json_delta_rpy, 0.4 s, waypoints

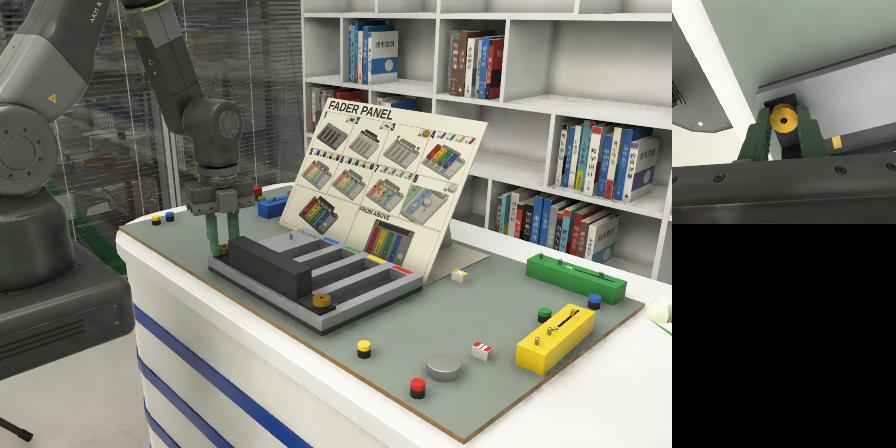R 392 1 61, 0 0 -100, 98 -21 0, 24. Base. Camera -119 -880 465, 62 70 -34, 75 -66 -1

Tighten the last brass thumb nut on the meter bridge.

{"arm": {"position": {"x": 0.7, "y": 0.2, "z": -0.4}, "rotation": {"roll": -0.1, "pitch": -0.4, "yaw": -53.2}, "grip": 0.00}}
